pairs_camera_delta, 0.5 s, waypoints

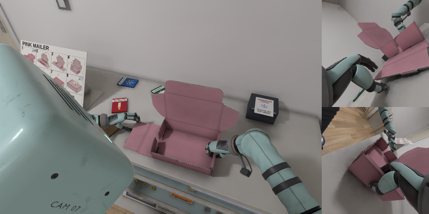R 201 181 760, 11 54 83, -90 -29 31, 3, tips 13 32 102, 19 47 104, 4 49 104. L -119 81 904, 70 41 58, -67 65 36, 46, tips 13 -11 105, 17 -69 105, 4 -69 105. Base. Camera 691, -3 -75 -67

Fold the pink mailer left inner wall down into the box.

R: position x=+2 y=+1 z=+3 rotation rx=-2.7 ry=-0.7 rz=+0.8 grip=-3 thumb thumb_x=+5 thumb_y=+27 thumb_z=-15 index index_x=-2 index_y=-18 index_z=-9 middle middle_x=+0 middle_y=-11 middle_z=-6 | L: position x=+16 y=+4 z=-5 rotation rx=+0.0 ry=+0.1 rz=+0.0 grip=-1 thumb thumb_x=+0 thumb_y=+0 thumb_z=+0 index index_x=+0 index_y=+0 index_z=+0 middle middle_x=+0 middle_y=+0 middle_z=+0 | base forward=+0 left=+0 turn_left=+0.0
